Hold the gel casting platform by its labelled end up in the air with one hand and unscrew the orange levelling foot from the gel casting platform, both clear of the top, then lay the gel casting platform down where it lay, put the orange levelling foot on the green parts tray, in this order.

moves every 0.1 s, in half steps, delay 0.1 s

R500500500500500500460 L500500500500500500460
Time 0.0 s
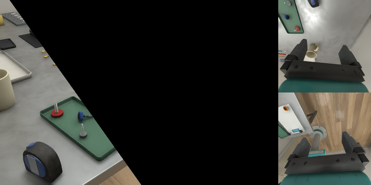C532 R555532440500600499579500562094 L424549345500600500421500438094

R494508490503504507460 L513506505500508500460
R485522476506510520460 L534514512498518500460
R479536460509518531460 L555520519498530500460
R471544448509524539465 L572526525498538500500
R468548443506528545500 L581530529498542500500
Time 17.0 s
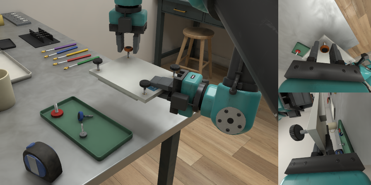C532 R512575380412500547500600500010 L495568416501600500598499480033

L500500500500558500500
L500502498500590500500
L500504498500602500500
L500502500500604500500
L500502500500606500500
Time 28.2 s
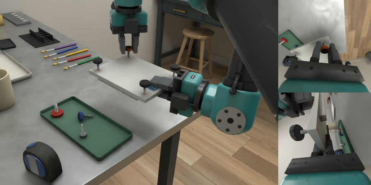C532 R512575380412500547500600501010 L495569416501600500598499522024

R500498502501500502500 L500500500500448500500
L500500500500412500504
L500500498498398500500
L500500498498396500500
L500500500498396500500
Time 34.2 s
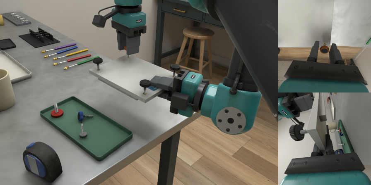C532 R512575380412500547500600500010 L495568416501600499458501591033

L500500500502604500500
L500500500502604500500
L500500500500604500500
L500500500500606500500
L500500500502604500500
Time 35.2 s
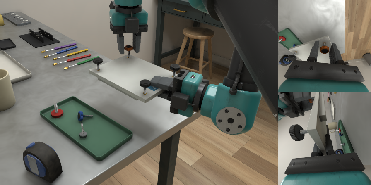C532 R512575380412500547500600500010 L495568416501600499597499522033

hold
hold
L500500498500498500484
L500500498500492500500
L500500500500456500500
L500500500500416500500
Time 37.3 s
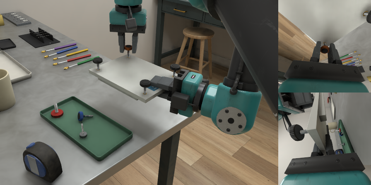C532 R512575380411499547500600501010 L495568416501600500400501490024

L500500498498396500500
L500500500500396500500
L500498500500396500500
L500498500498396500500
L500498498498396500500
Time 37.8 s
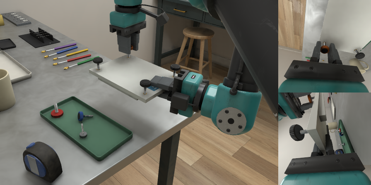C532 R512575380412499547499600501010 L495568416501600500464501407024

L500498498498396500500
L500498500498396500500
L500498500498398501500
L500498500498396501500
L500498498498396500500
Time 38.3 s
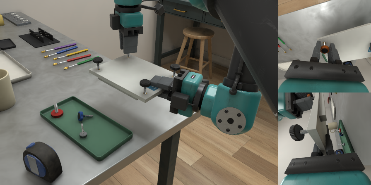C532 R512575380412499547499600501010 L495568416501600500559500419024

L500498500498396500500
L500498500498398500500
L500498500498422500500
L500498500500464500500
hold
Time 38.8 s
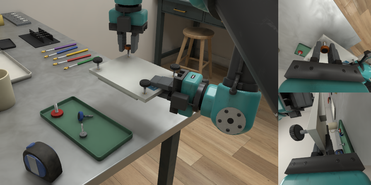C532 R512575380412499547500600501010 L495568416501600500598499480024

hold
L500498500500500500510
hold
L500500500
hold
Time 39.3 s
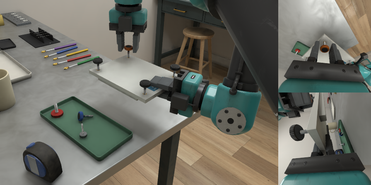C532 R512575380412500547500600500010 L495567416501600500598499481034

L500502500500512500500
L500502500500550500500
L500502500500586500500
L500502500500600500500
L500502500502604500500
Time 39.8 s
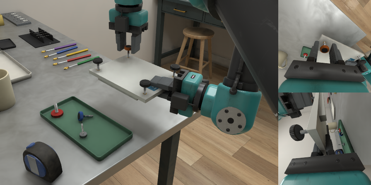C532 R512575380412500547500600500010 L495568416501600499580499439034

L500502500502604499500
L500500500500606500500
L500500500500604500500
L500500500500604500500
L498500500500604500500
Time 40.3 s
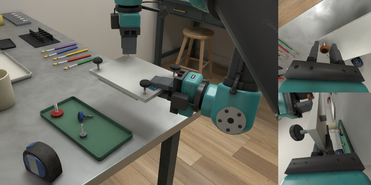C532 R512575380412500547500600500010 L495568416501600500493500400034

L500500500500604500500
L500500500502604500500
L500500500502604500500
L500500498500604500500
L500500500500604500500
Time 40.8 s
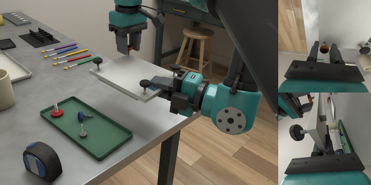C532 R512575380412500547500600500010 L495568416501600500412501452034

L500500500500604500500
L500500500500604500500
L500500500502604500500
L500500500502604500500
L500500500500604500500
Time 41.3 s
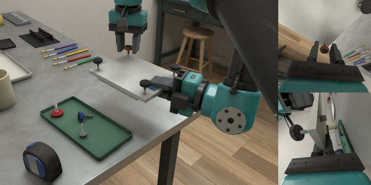C532 R512575380412500547500600500010 L495568416501600500412501547034

L500500500500606500500
L500500500500604500500
L500500500502604500500
L500500500502604500500
L500500500500602500500
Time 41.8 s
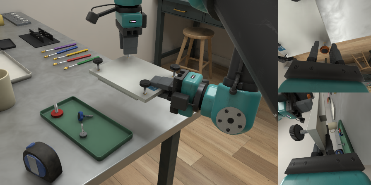C532 R512575380412500547500600500010 L495568416501600500503500600034

L500500500500604500500
L500500500502606500500
L500500500502604500500
L500500500500604500500
L500500500500604500500
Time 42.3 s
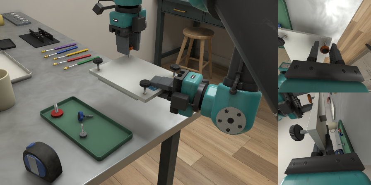C532 R512575380412500547500600500010 L495568416501600500585500552034

L500500500500572500500
L500500500500528500500
hold
hold
L500500500500500500483
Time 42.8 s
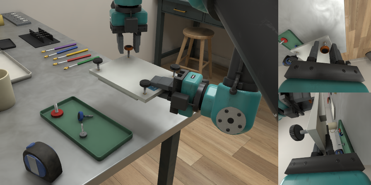C532 R512575380412500547500600500010 L495568416501600499598499522034

L500500500500492500500
L500500498500454500500
L500500500500416500500
L500500500500400500500
L500500500500396500500
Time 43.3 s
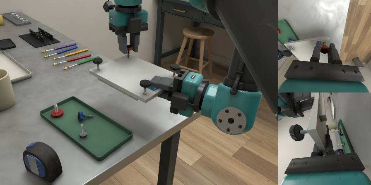C532 R512575380412500547500600500010 L495568416501600500573499569023

L500500498498396500504
L500500500498398500500
L500498500498396500500
L500498500498396501500
L500500498498396501500
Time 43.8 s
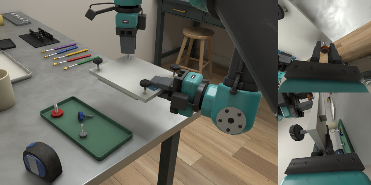C532 R512575380411500547500600500010 L495568416501600500492500600024

L500500498498396500500
L500498500498396500500
L500498500498396500500
L500500500499398498500
L500500498499398498500
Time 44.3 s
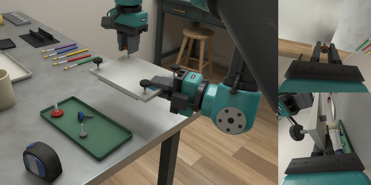C532 R512575380412500547500600501010 L495568416501600500412500547023

L500498498498394500500
L500498500498396500500
L500500500498396500500
L500500500498396500500
L500500498498398500500
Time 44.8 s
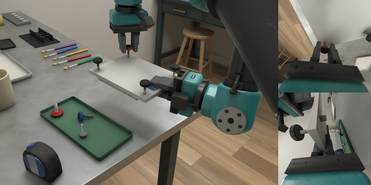C532 R512575380412499547500600501010 L495568416501600500413501451024

L500498498500398500500
L500498500498396500500
L500498500498394500500
L500500500498394501500
L500498498498396501500
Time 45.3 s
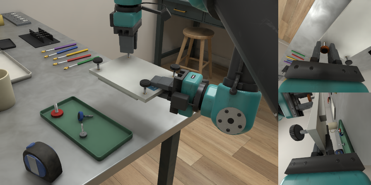C532 R512575380412499547499600501010 L495568416501600500504500400024

L500498498498398500500
L500498500498396500500
L500498500498394500500
L500498500498396500500
L500498498498396500500
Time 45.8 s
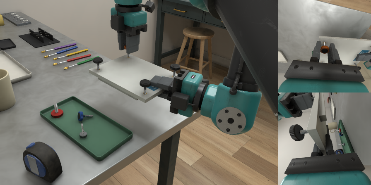C532 R512575380412499547500600501010 L495567416501600500581499441024

L500498500498426500500
L500498500500466500500
hold
hold
L500500500500500500510
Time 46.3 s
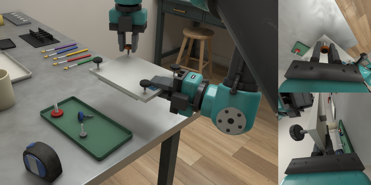C532 R512575380412499547500600501010 L495567416501600500598499481023

R500498500498500500500
hold
hold
R500498500503500503500
L500500500500528500500
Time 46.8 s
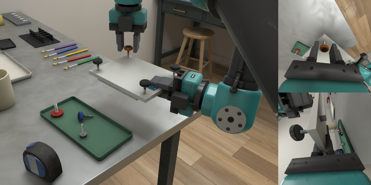C532 R512575380412501547501600500010 L495567416501600500598499481033

L500500500500572500500
L500502500500598500500
L500504500500602500500
L500502500502602500500
L500502500502604500500
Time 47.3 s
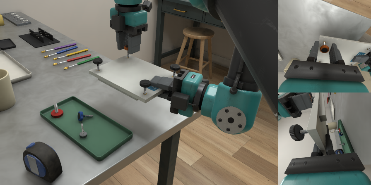C532 R512575380412500547500600500010 L495568416501600500559499419033

L500500500500604500500
L500500500500604500500
L500500500500604500500
L500500500500604500500
L500500500500604500500
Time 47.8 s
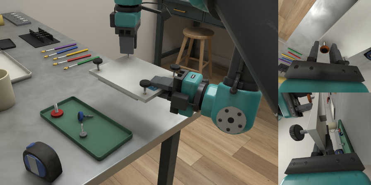C532 R512575380412500547500600500010 L495568416501600499455500411033

L500500500502604500500
L500500500502602500500
L500500498500606500500
L500500500500604500500
L500500500500602500500
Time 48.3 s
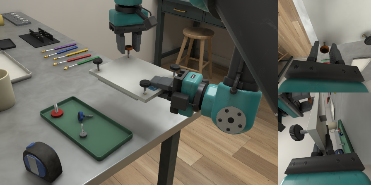C532 R512575380412500547500600500010 L495568416501600500402501480033

L500500500500604500500
L500500500500604500500
L500500500502604500500
L500500500502604500500
L500500500500602500500
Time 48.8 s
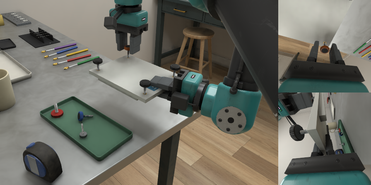C532 R512575380412500547500600500010 L495568416501600500430501571033

L500500500500604500500
L500500500500606500500
L500500500502602500500
L500500500502602500500
L500500500500604500500
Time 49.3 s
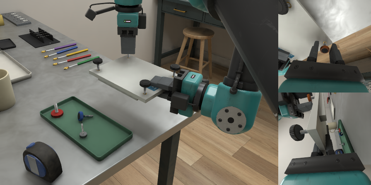C532 R512575380412500547500600500010 L495568416501600500531500595033

L500500500500604500500
L500500500500602500500
L500500500502604500500
L500500500502592500500
L500498500500552500500
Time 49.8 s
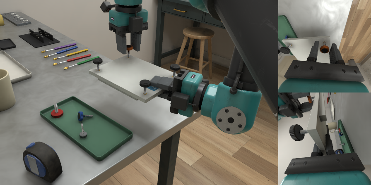C532 R512575380412500547500600500010 L495568416501600500593499536033

L500500500
hold
hold
L500500500500500500483
L500500500500492500500
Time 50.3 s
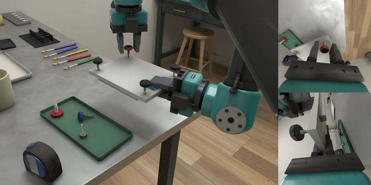C532 R512575380412500547500600500010 L495568416501600500597499523032

L500500500500454500500
L500500500500416500500
L500500500500400500500
L500500500498394500500
L500500500498396500504
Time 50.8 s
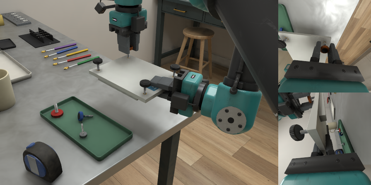C532 R512575380412500547500600500010 L495568416501600500557500582023

R500498500503500503500 L500498500500398500500
L500498500498396500500
L500500500498396500500
L500500500498396500500
L500498498498396500500
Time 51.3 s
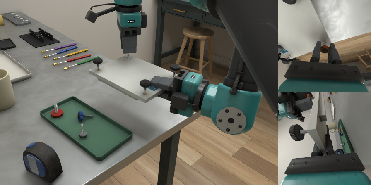C532 R512575380411500546500600500010 L495568416501600500462500592024

L500498500498396500500
L500500500498396500500
L500500500498396500500
L500498498498396500500
L500498500498396500500
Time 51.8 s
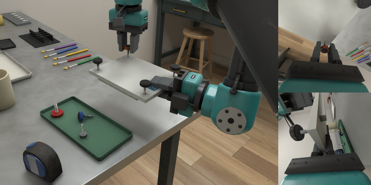C532 R512575380411499547500600501010 L495567416501600500400501509024

L500500500498396500500
L500500500498396500500
L500498498500394500500
L500498500500396500500
L500498500498396500500
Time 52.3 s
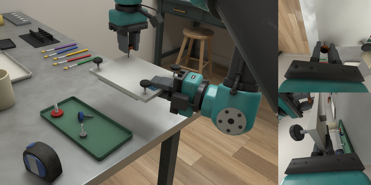C532 R512575380412499547499600501010 L495567416501600500431501428024

L500500500498396500500
L500498500498394500500
L500498500498396500500
L500498500498396500500
L500498498498396500500
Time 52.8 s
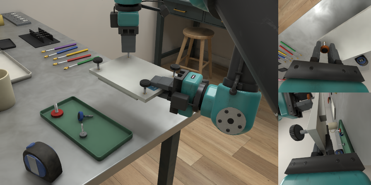C532 R512575380412499547499600501010 L495567416501600500523500403024

L500498498498396501500
L500498500498396501500
L500498500500396500500
L500498500500398500500
L500500500500424500500
